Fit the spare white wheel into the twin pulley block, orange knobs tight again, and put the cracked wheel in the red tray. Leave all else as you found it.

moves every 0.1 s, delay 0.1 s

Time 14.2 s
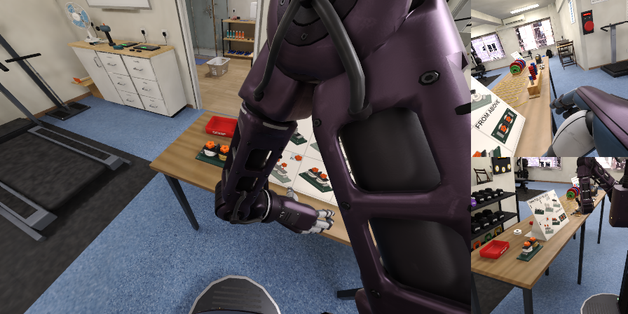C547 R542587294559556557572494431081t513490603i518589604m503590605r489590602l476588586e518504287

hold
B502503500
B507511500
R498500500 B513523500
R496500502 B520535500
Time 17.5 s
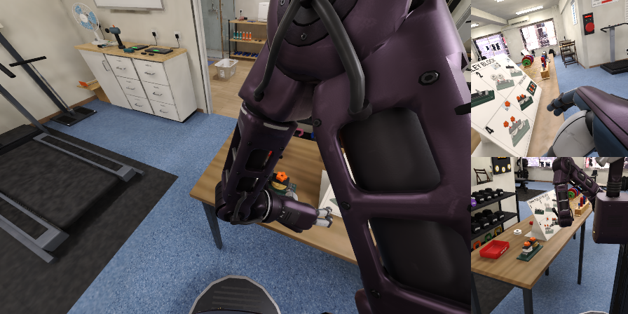C547 R542587296556558559576491436066t513499605i520576606m505580605r492534556l482532550e518504287

R500503511490484499500t500510500i500496500m500490500e500499499
R499502512489483498500t500505500i500495500m500495500
R499502512489483498500t500502500i501500500m500499500
R500502512489483498500t500508500i500496500m500497500r500500499
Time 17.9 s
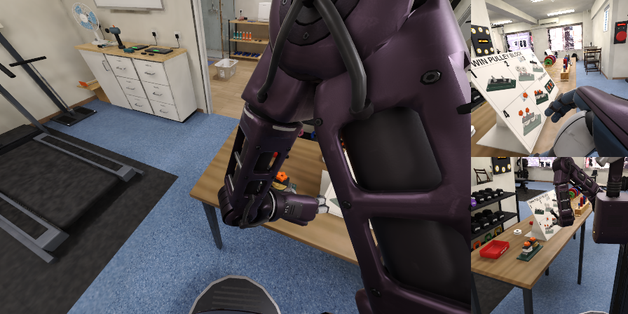C547 R542589301544566561588481457052t513507605i520571605m505572605r492534556l482533550e519504287

R500503513489482498500t500502500i500499500m500498500r499500500
R499502513489482498500t500507500i500495500m500495500r500500499
R499502513489483499500t500498500i500500499m500499500r500500501
R499502512489483499500i500501500
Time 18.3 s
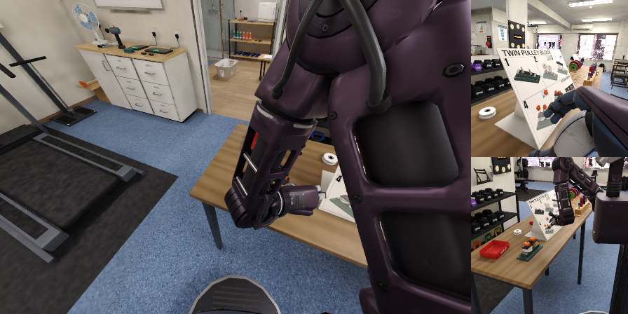C547 R541590306531575559595474483043t513512605i520568605m505568605r492534555l482532550e523503287

R499502512489483498500i500502500e519498503
R499502513490482498500m500501500e522499503
R499503514490482499500e525499503
R500503513489482499500e525498501
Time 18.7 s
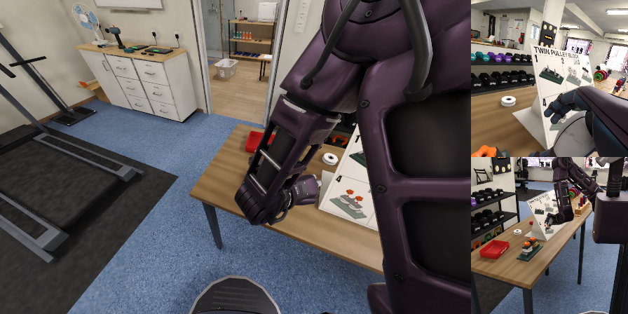C547 R541591311519583553595472511047t513510605i520570605m505569605r492534556l482532550e532502288

R499502513489483498500e524497499
R499502513489483498500e526498498
R498502514490483498500e532500499
R499502514490483499500e537503500
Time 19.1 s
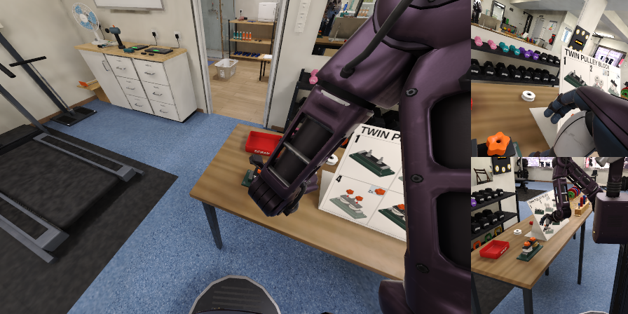C547 R540593317510590543589473537047t513510605i520570605m505569605r492534556l482532550e543501288

R499503514489483499500e538504499
R499503513489482498500e537505497
R498503513489482498500e535506495
R498502514490482499500e533506494
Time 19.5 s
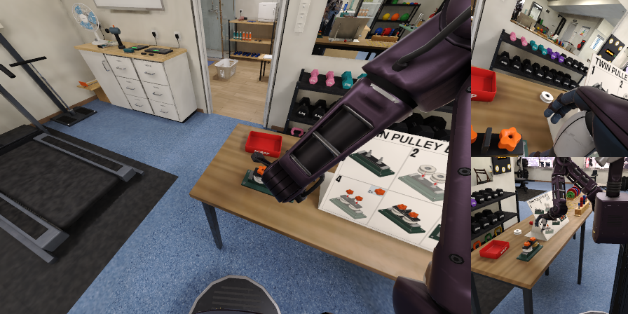C547 R540594322503595530576478561047t513510605i520570605m505569605r492534556l482532550e557503287

R498502514490483499500e530506494
R498502514489483498500e526506494
R497502514489483498500e526509495
R497502514489482498500e529514496
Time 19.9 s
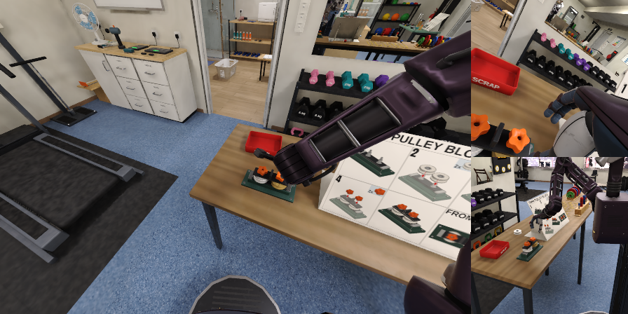C547 R539595327500599516559488580047t513510605i520570605m505569605r492534556l482532550e568506285

R498503513489482499500e530518497
R498503512491484499500e526518498
R498502510492487499500e519516499
R498501506495492499500e511510500
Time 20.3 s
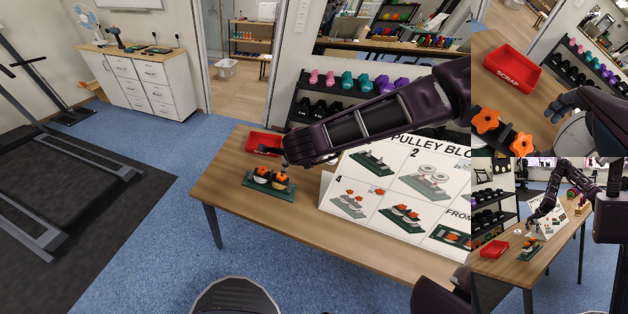C547 R538596332500600502540498592047t513510605i520570605m505569605r492534556l482532550e578513285

hold
hold
hold
hold
hold
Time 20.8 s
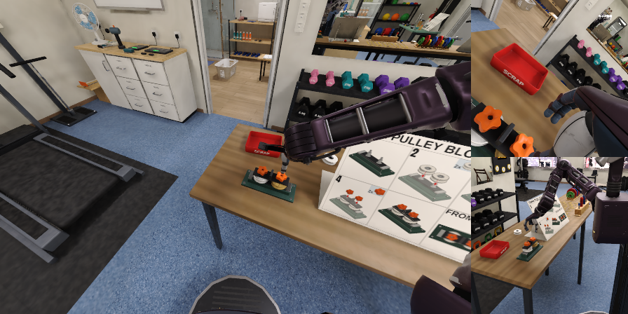C547 R538597333500600500537500593047t513510605i520570605m505569605r492534556l482532550e579514285

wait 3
R498503498500505500500e500505504
R498507498500510500500e496509509
R498512498500515500500
R499513499500517499500
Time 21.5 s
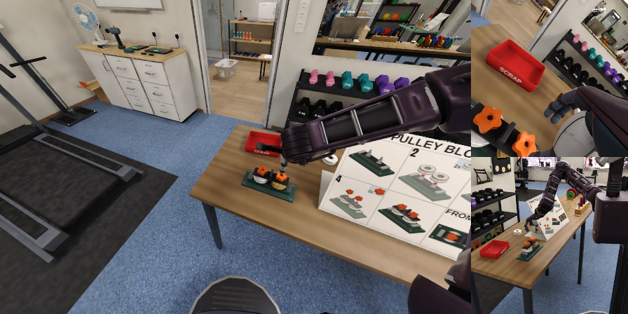C547 R538599332500600500548500588047t513510605i520570605m505569605r492534556l482532550e577516288

R498514498500519499500
R498514498500518500500
R499516498500516500500
R500517499500512500500t500501500m500499500
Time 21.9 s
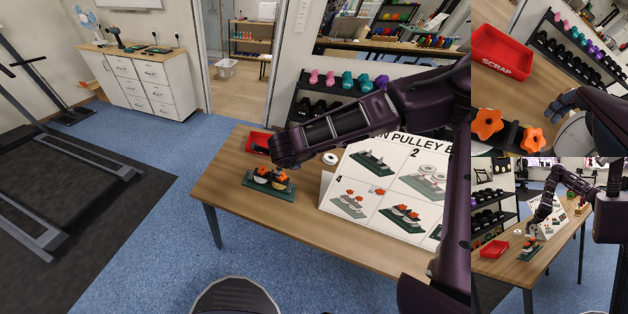C547 R538605332500600500568500573047t513510605i520570605m505569605r492534556l482532550e572520293

R499517499500507499500t500506500i500497500m500497500r500500499
R499515499t500501500i500499500m500499500
R499509499t500506500i500497500m500497500
R499504499t500498500i500499500m500501500
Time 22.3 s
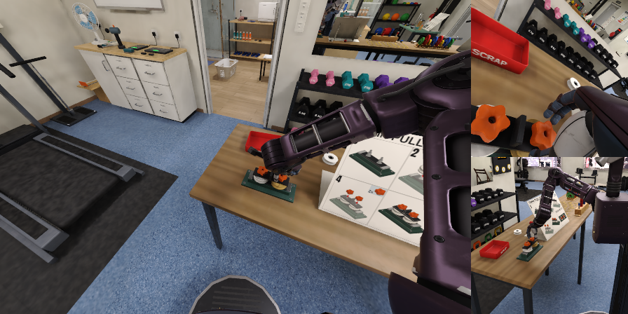C547 R538611332500600500572500569043t513513605i520568605m505567605r492534555l482532550e569524297

R499500499
Rt500505500i500494500m500494500
Rt500512500i500488500m500488500
Ri500488500m500488500
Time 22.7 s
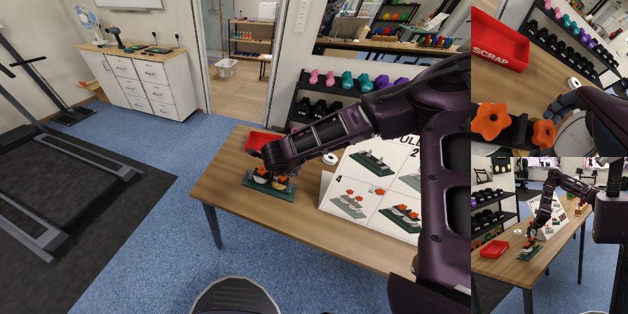C547 R538611332500600500572500569033t513517605i520562605m505562606r492534555l482532550e569525297

Rt500503499i500498499m500498499
Rt500508498i499498499m500497498r500500498l500501499
Rt501514496i499496498m500495497l500500498
Rt501509498i499497499m500496498r500500497
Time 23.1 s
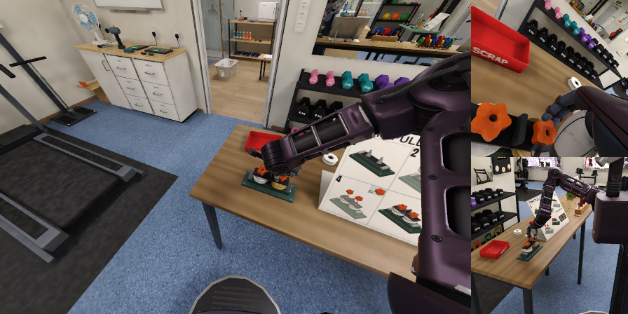C547 R538611332500600500572500569029t513519604i520560605m505561605r492534554l482533549e569525297

Rt501510498i499494499m500493498l501500498
Rt500509498r500500498l501501498
Rr500500498
Rr500500498l500500498
hold
Rt500510498m500494499r500500498l500500498
hold
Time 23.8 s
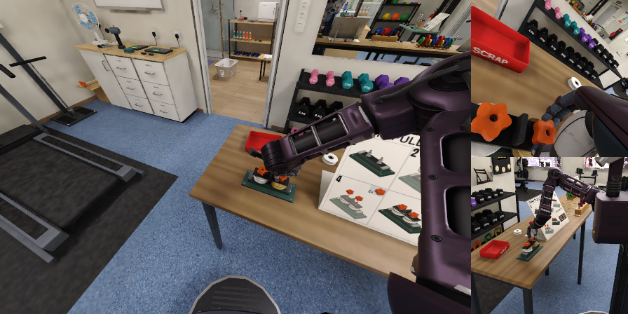C547 R538611332500600500572500569029t513519604i520560605m506561606r492533549l482533544e569525297

hold
R498498498r500501498l500501499
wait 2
R499499499500480501500t500512497i500493498m499492497r500501499l500501499
R499499498500459501500t501513496e537506482
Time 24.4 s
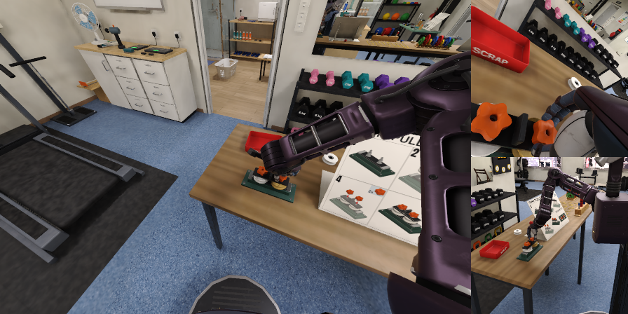C547 R538611331500600500566500575028t513520604i520560605m505561606r492534547l482535543e571524295

R498499498500448501500t501512497i500494499e557522474
R498499498500447501500t501513497i499493499r499501500e562537468
R498498499501446500500t500513497i499492499m500491498e559541463
R499498499501450500500t500509498i499495499m501494498r500501500e545537465
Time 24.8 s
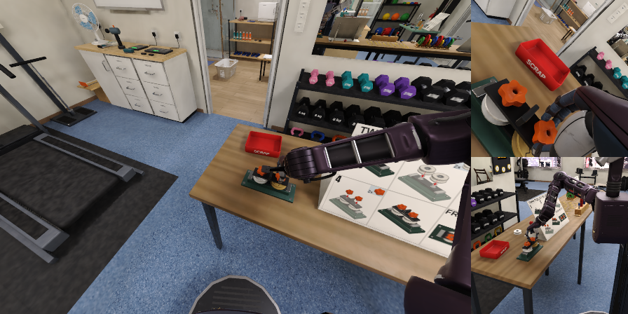C547 R538612331500600499500501600028t513520604i520559605m504561605r491536547l482535543e593536284

R499498499501465500500t500503500i500499500m500498500r501500500e528525475
R499499500501483501500t501500500i500501500m500501500
R500499504t500498500i500503500m500503500r500499500
R502500508500500500500t500497500i500505500m500505500
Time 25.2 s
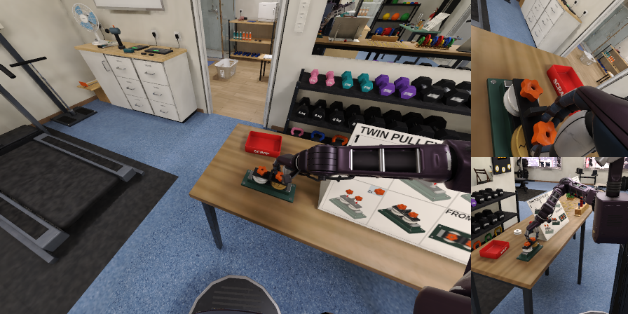C547 R538611332500600500468499595032t513516605i520560605m504561605r492535547l482535543e600542278

R503500512500502500500t500494500i500510500m500507500r500499502l500499501
R503500514500503500500t498495499i500511500r500499503l500498505
R502500513500503499500i500506500l500499503
R501501512500503499500t497503499i500501500m501501500r500499505l501498503
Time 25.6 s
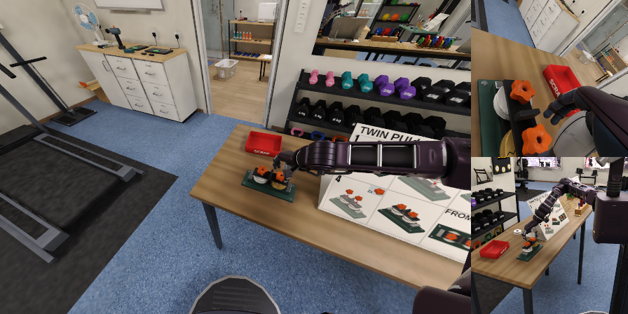C547 R539611337500600500471500596054t514503604i520570605m505568605r492534550l482533546e599542280

R500500510t497507500l501499502
R499500510500502500500t498510500l501499502
R497500509500503500500t501511500i500499500r499500503
R496500508500503500500t504513500r500500502l500500501
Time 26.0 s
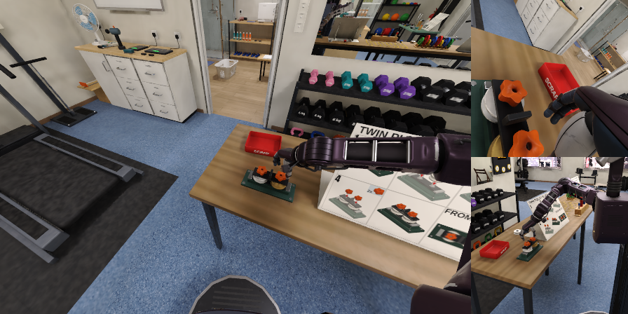C547 R540611340500600500473500596053t506503604i520569605m505568605r492533554l482532548e597542282

R494500507500503500500t507513500r500500501l500500501
R493499506500503500500t509513500r500501501l500500501
R492500504500503500500t511510501l500500501
R491500502500503500500t512507501
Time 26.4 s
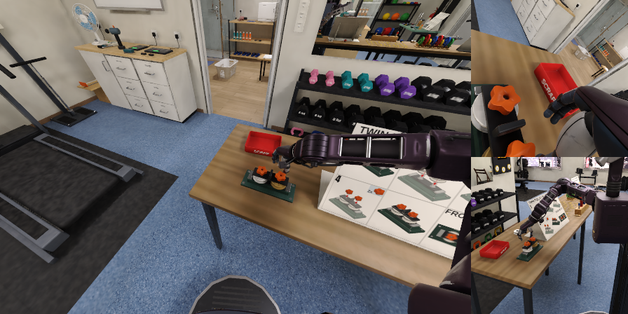C547 R538611342500600500476499597040t507516603i520569605m505568605r492534556l482532549e595542283

R491501500t511501501
R492501498500503499500t509497501
R493501497500503499500t506493501
R494500497500503500500t502491501
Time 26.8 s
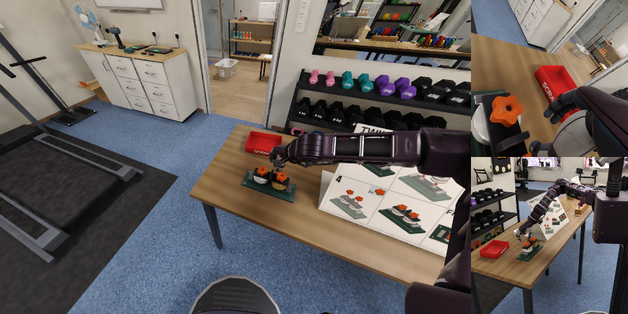C547 R536611343500600500479500598036t518520604i520569605m505568605r492534556l482532550e594542285

R494500497500503500500t500490501
R494500495t498489500
R495500494500502500500t497490500
R496500493500502500500t496490500
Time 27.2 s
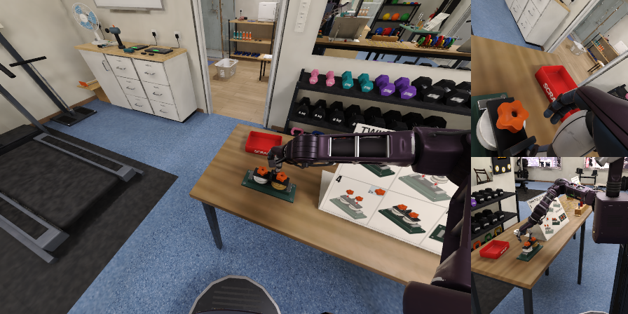C547 R534611342500600500482500598041t517515604i520569605m505568605r492534556l482532550e593542286

R497500492500502500500t496490500
R498500491500502500500t496489500
R500500490500503500500t495488500
R502501491t494489499
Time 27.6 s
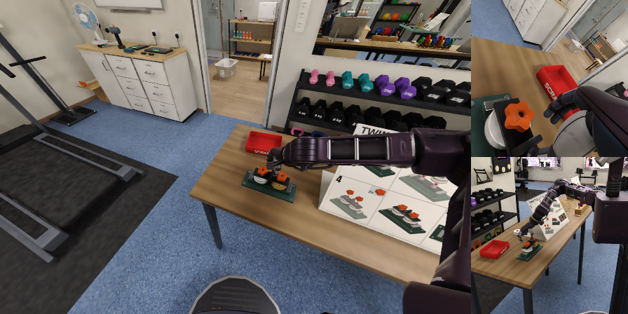C547 R533611339499600500485499599046t517510605i520569605m505568605r492534556l482532550e593543286

R503501492500502499500t493491499
R504500493500502499500
R505500494500502500500t493497499
R505500495500502500500t493500500
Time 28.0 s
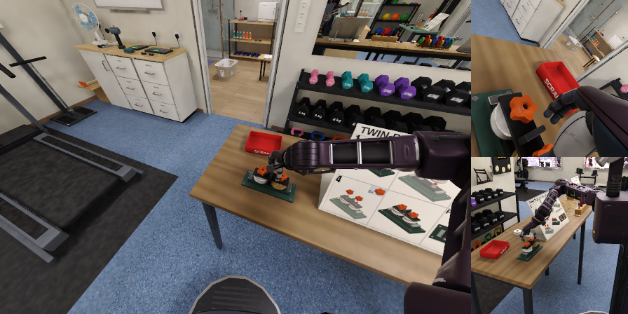C547 R534611337500600501488499599053t514503604i520569605m505568605r492534556l482532550e595543285

R506500495500502500500t494502500
R507499496500502499500t494504500
R508499498500502499500t495505500
R508500500500502500500t496506500
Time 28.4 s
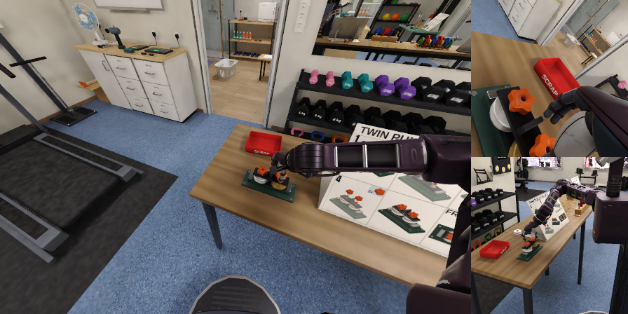C547 R537611335500600500491500600052t512504604i520569605m505568605r492534556l482532550e596543284

R508500502500502500500t496507500
R507500503500502500500t497508500
R507499504500502499500t498509500
R506499506500502499500t499510500
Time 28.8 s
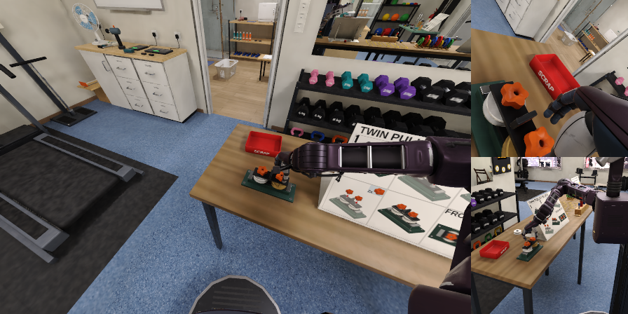C547 R539611336500600500493500600052t510504604i520569605m505568605r492534556l482532550e597544282

R505499507500503500500t499511499
R504500508t500512499
R502500508500502500500t503513499
R500499508500502499500t505513500
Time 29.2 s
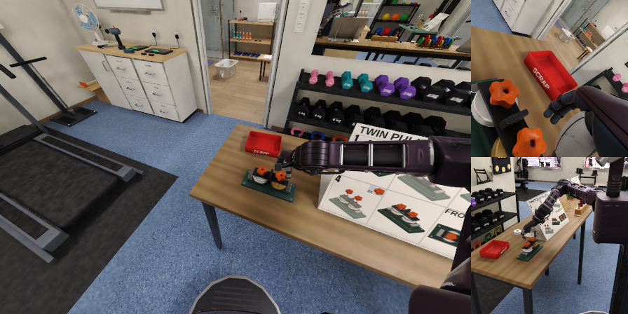C547 R541611338500600500496500600049t506507604i520569605m505568605r492534556l482532550e597544282

R498499508500503499500t507512500
R497499508t509511500
R495499508501502500500t510510500
R494499506500502500500t510505500
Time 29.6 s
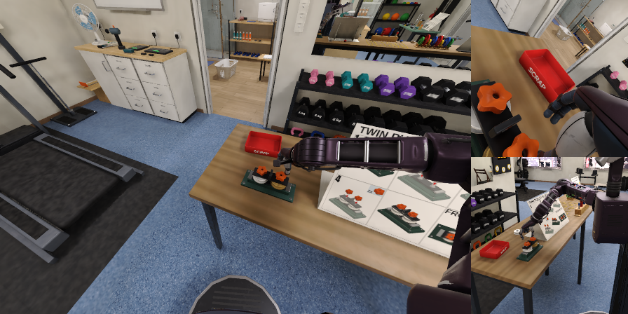C547 R541611341500600500499500600039t508517603i520569605m505568605r492534556l482532550e596544284

R493499505500503500500t510502501
R493499503500503500500t509497501
R492500502500503500500t507494501
R493500501t506491501
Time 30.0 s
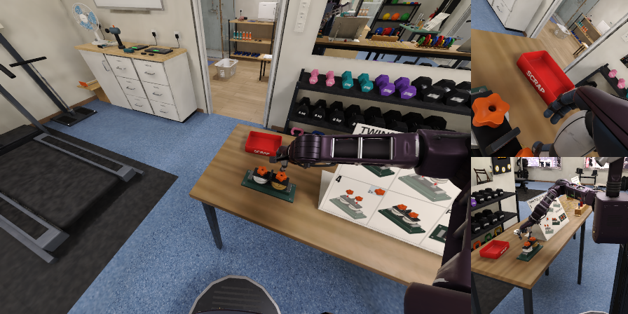C547 R539611343500600500502500600035t516521604i520569605m505568605r492534556l482532550e593543286

R493500499500503500500t503489501
R494500498t500489501
R493500496500502500500t498488501
R493500495500502500500t497488500
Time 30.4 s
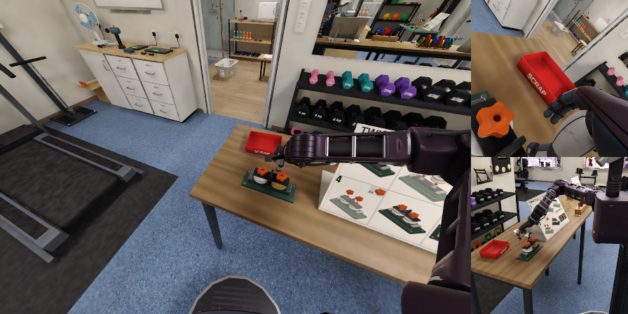C547 R537611343500600500505500600040t519516604i520569605m505568605r492534556l482532550e592543287

R494500494500503500500t496487500
R495501493t495488500e497497502
R497501492500502499500t494489500
R498500492500502499500t493490499
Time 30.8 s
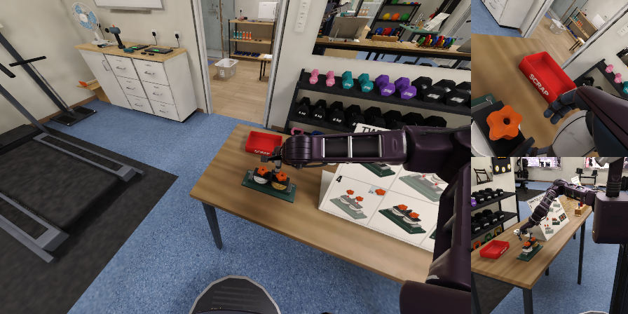C547 R535611341500600500508500600046t518510605i520569605m505568605r492534556l482532550e591542289

R500500492500502500500t492492499
R500500491500502500500t492494499
R502500491500502500500t492497499
R503500492500502499500t492499499
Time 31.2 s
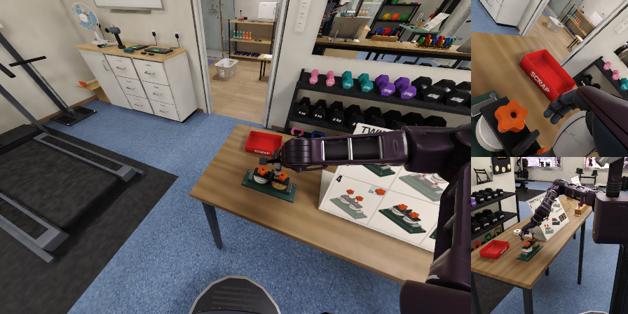C547 R535611338500600500511500599052t514504604i520569605m505568605r492534556l482532550e591542288

R504500493500502500500t493501499
R505499494500502500500t494502499
R506499495500502500500t495504500
R506499496500502499500t495505500
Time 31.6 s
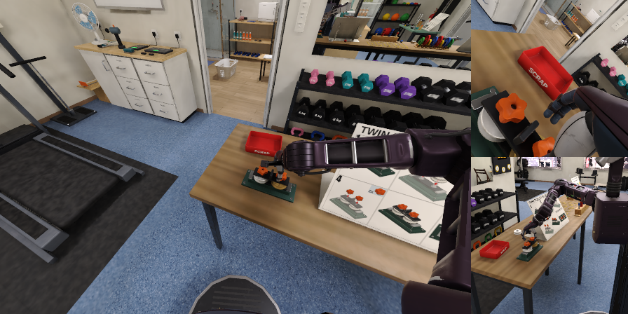C547 R537611336499600500514500599052t512504604i520569605m505568605r492534556l482532550e593543287

R507500497500502499500t495506500
R507500498500502499500t496507500
R508500500500502500500t496508500
R508500501500502500500t497509500
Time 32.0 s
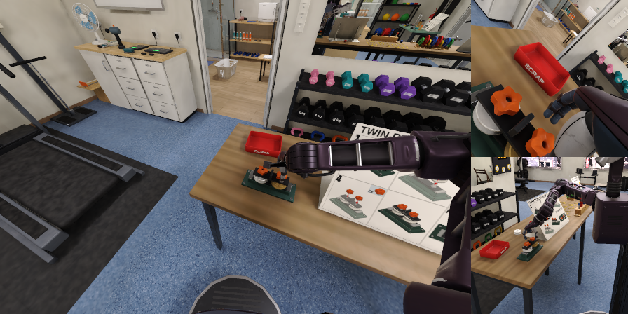C547 R539611335500600500516500599051t510505604i520569605m505568605r492534556l482532550e594543286

R508500503500503500500t498510500
R507499504t499511500
R504499504t501511500
Rt503511500
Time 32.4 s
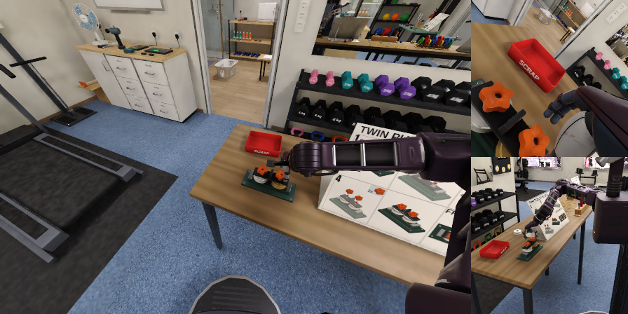C547 R542611336500600500519500598049t507507604i520569605m505568605r492534556l482532550e595543285

Rt504511500
Rt505511499
Rt506512499
R500499503t507512499
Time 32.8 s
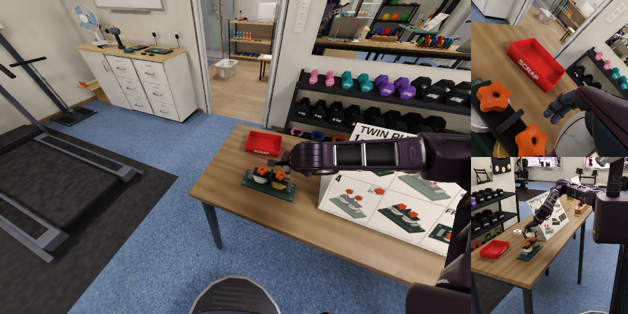C547 R542611336500600500519500598048t508508604i520569605m505568605r492534556l482532550e595543285

R502499506501502500500t508512499
R502499508501503500500t508512499
R501499509500503500500t509512499
R499499509500503500500t510512500
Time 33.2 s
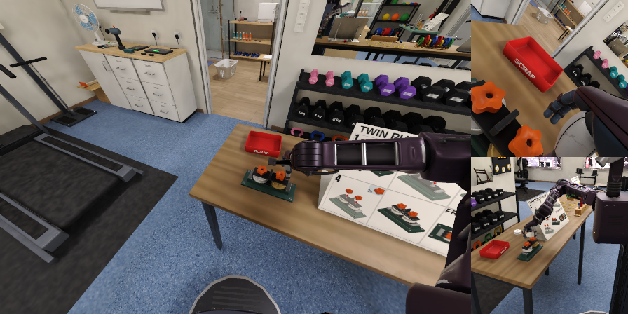C547 R543611338500600500521500598046t508510604i520569605m505568605r492534556l482532550e595543285

R498499509t511511500
R496499509500502500500t513510500
R495500508500503499500t512505500
R494499506t512501500
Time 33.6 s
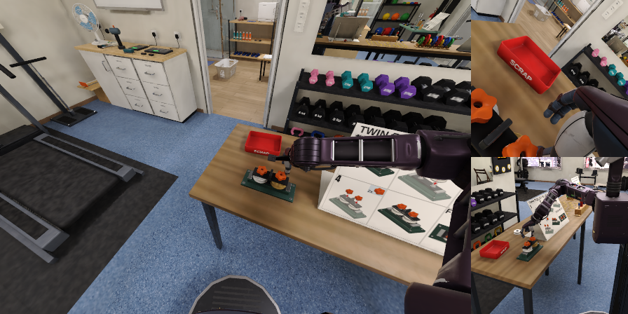C547 R543610341500600500524500597034t513522603i520569605m505568605r492534556l482532550e593543286

R493499504500503500500t510496501
R493500503500503500500t506492501
R494501502500503500500t502489501
R494500501t499488501
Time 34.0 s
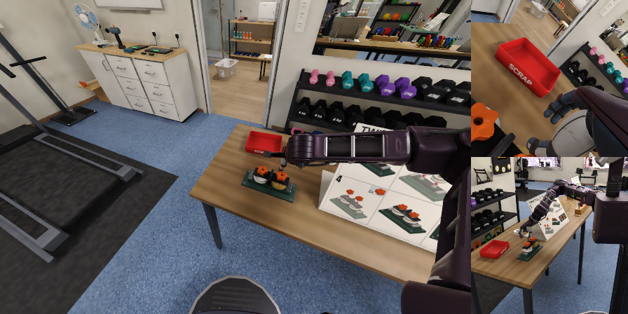C547 R542610342500600500527500596036t521520604i520569605m505568605r492534556l482532550e591543288

R493500499500502500500t497487501
R492500498t496487501
R493500497500502500500t494487500
R494500495501502499500t493487500
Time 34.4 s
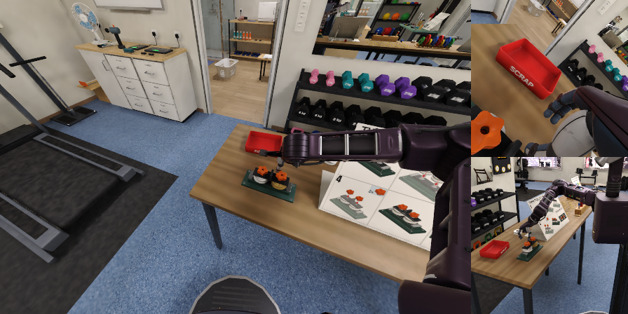C547 R539610343500600500529500596042t520514605i520569605m505568605r492534556l482532550e589543290

R494500494501503499500t492488499
R495500493t491488499e496496503
R496500492500502500500t490490499e496494502
R498499491500502500500t490492499e497493501
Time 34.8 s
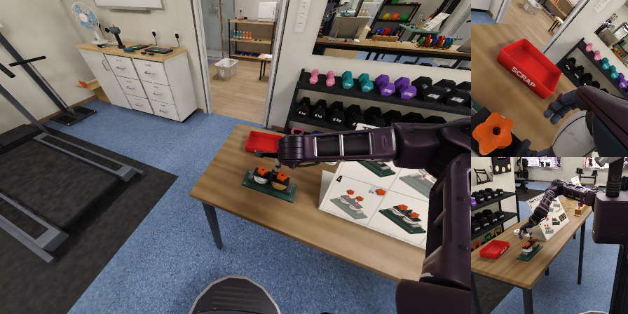C547 R537611341500600500533500595050t516506604i520569605m505568605r492534556l482532550e588542291

R499499491500502500500t491496499e498493500
R500499492t491498499e499492499
R501500492500502500500t492501499e500496499
R503499492t493502500e501497498
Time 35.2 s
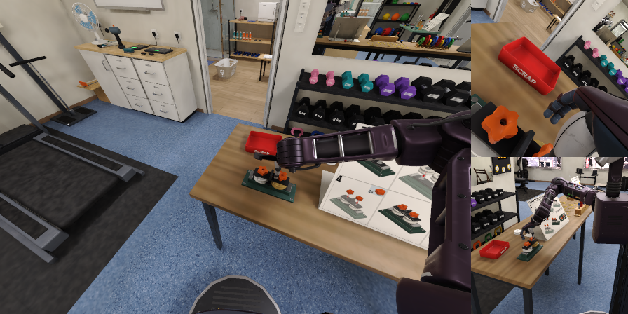C547 R537610338500600501535500594053t512503604i520569605m505568605r492534556l482532550e587539291

R504499492500502499500t494504500e501496498
R505499493500502499500t495505500e500494498
R506500494500502500500t496506500e501493497
R506500496499502500500t497507500e502495497
